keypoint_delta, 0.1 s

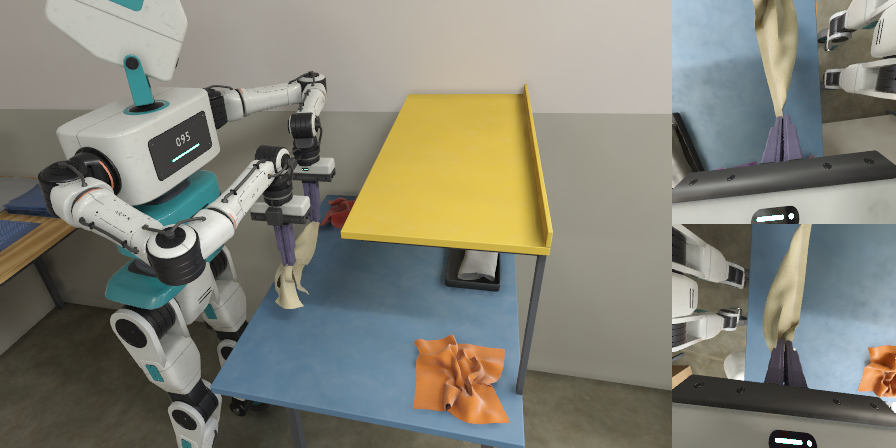R -170 658 931, 0 100 0, 96 0 -28, 3. L -115 658 1129, 0 100 0, -96 0 27, 2. Base. Camera 841, -4 52 85, 100 9 0

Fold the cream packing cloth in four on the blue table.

R500500500504499500496500502 L501499500496501501504501499 B500500500
